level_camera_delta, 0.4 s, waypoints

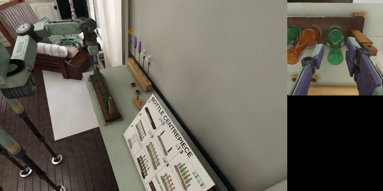R -274 609 886, 0 100 0, -42 0 91, 40. Base. Camera 781, 4 70 71, 100 -6 0

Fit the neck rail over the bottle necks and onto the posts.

R502462496500499500500
